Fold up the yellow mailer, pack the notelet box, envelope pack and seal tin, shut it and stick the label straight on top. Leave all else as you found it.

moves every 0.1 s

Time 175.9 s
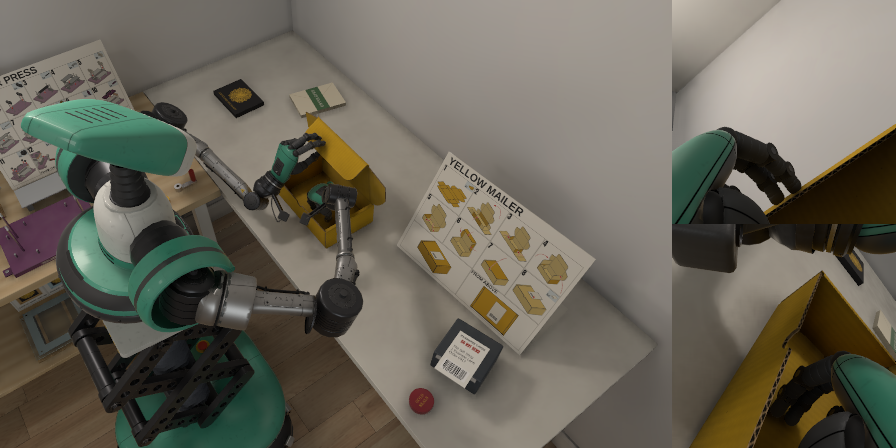C552 R488808500513598511442498581027t516528624i523569624m506570625r490540565l478539558e496754394 L485766521582503557498600498029t514473624i526430625m506429626r490458559l478459554e381763543

L508516505497499505500i498492498m500494497r500501504l500501504
L511516508497499504500i497498499m501499498l500500503
L512516509t501500500i497502500m501504499r500500502l500500502
L509513507499500503500i498505500m501508499
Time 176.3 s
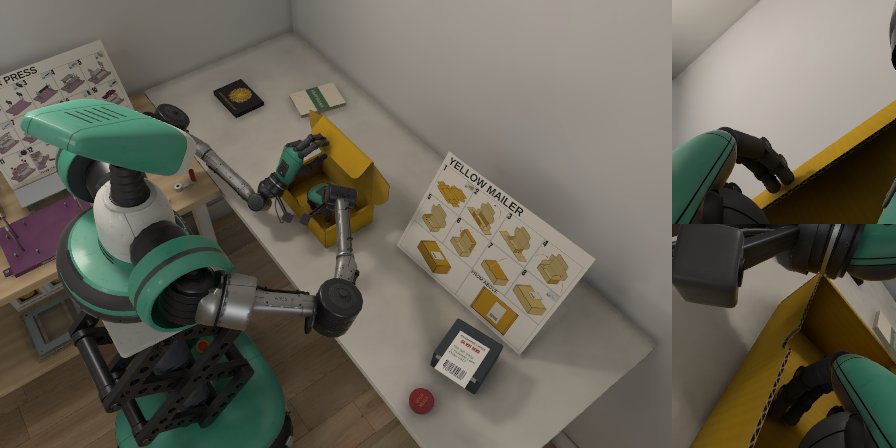C552 R488808500513598512442498581027t516528624i523569624m506570625r490540565l478539558e496754394 L488771523582507557495600496038t515476625i523423624m507422624r490459563l478460558e382764542

Li499507500m500509499r500500502l501500501
L503505503i499507500m500510499r500500502l501500501
Li499506501m500509500
L503504503499499501500i500505500m499509500
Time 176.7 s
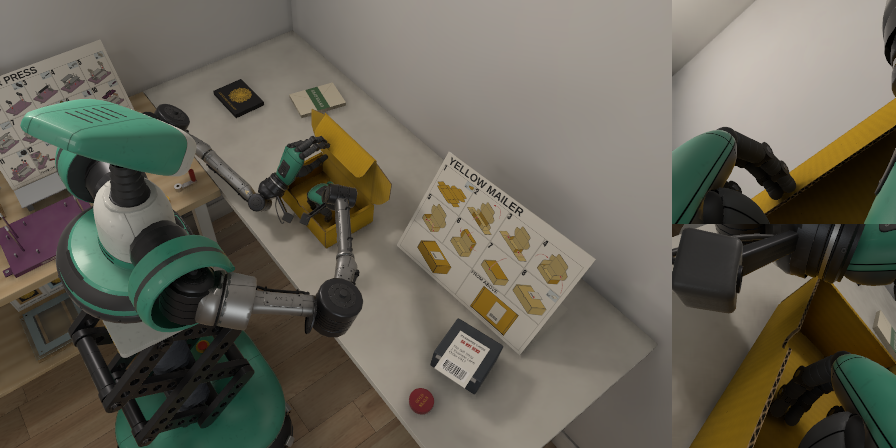C552 R488808500513598512442498581027t516528624i523569624m506570625r490540565l478539558e496754394 L488771523582507557494600496032t515476625i522429625m507428625r490459565l479460559e382764542

hold
Lm499507499
L501503503499499502500i501500501
L491500501497499504500i502499501
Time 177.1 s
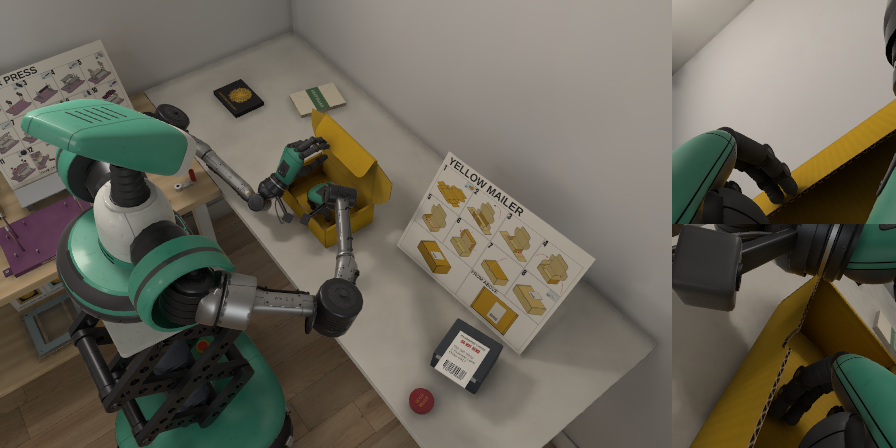C552 R488808500513598512442498581027t516528624i523569624m506570625r490540565l478539558e496754394 L488771523582509557493600495028t515475625i523432625m506432625r490459565l479460559e382764542

R503514498498500499500 L479498501495500507500
R502511498499500498500 L472498509494500508500i501499500
R501507498500500497500 L471500518494500508500m500499500e465483513
R501501499501500496500 L471502528494500509500m500496501e460477513
